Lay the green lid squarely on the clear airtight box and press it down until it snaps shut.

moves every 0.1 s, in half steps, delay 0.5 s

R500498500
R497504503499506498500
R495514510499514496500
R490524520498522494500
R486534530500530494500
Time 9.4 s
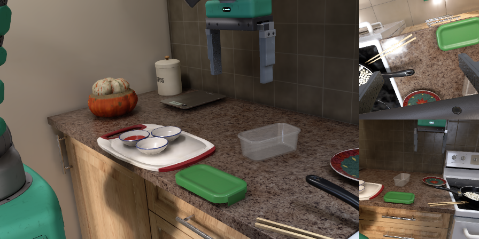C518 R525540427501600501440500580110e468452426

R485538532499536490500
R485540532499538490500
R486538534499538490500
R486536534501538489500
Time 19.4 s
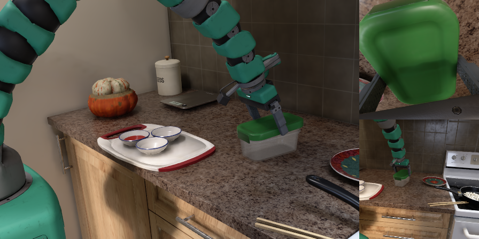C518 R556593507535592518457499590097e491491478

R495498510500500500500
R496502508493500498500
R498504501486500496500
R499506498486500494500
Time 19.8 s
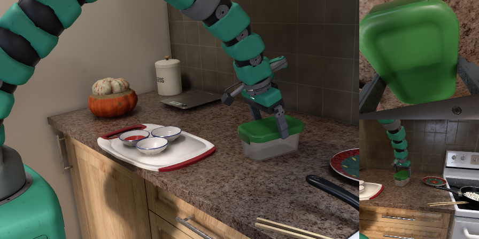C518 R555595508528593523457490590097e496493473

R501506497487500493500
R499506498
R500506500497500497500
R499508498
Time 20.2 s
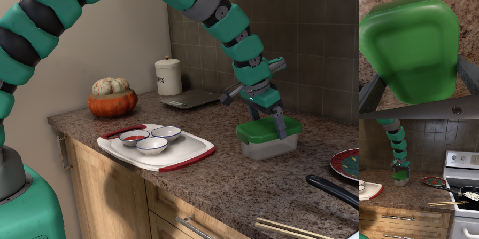C518 R555596509528594519456495590097e494493477

R497512499
R497516499
R500516500
R500520500
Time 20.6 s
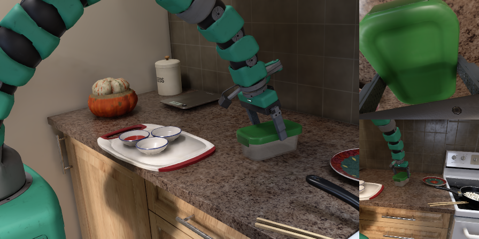C518 R555597509532594514456501590097e492495481

R500498500
hold
hold
hold
hold
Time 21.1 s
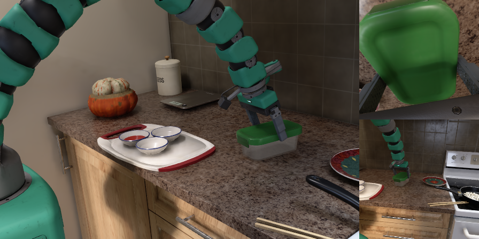C518 R555598509532594514456501590097e493495482

hold
R497500499501500502513
hold
hold
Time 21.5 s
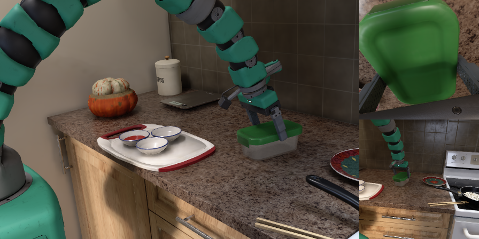C518 R555598509532594514456501590097e492495482

hold
R499496498
hold
R497488499
R495474497
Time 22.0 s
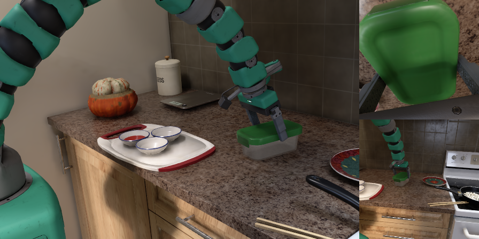C518 R555598509531594514456501590110e493495481

R491452497
R485430492
R472424486
R452436475498502501500
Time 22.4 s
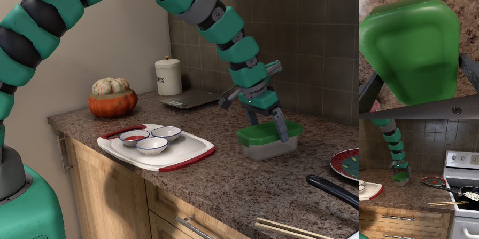C518 R555597509531594514456501590110e493495481

R435456468
R423476462
R425490461
R435496468
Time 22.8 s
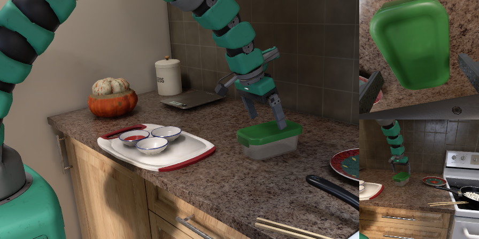C518 R552585507532594515456501590110e487485479

R455498477
R477500488
hold
hold
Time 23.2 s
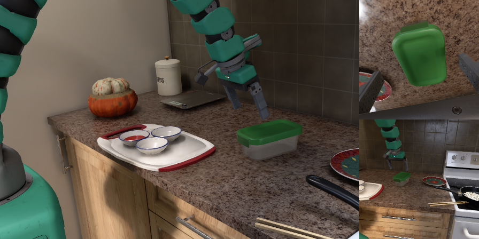C518 R536579499532594514457501590110e475475474

hold
hold
hold
hold
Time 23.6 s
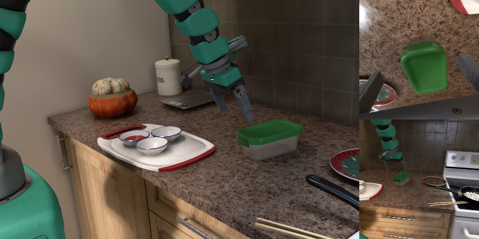C518 R532579498532594514457501590110e471473472

hold
hold
hold
hold
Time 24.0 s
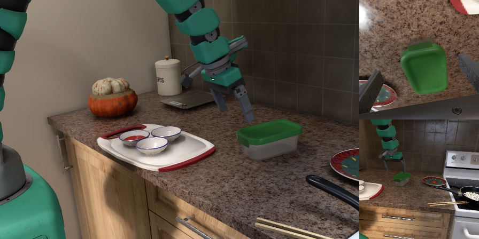C518 R532579497531594513457501590110e472473472

hold
hold
hold
hold
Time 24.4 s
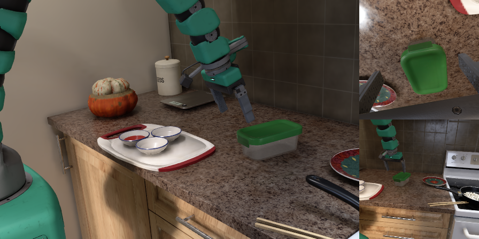C518 R532579497531594513457501590110e471474473

done
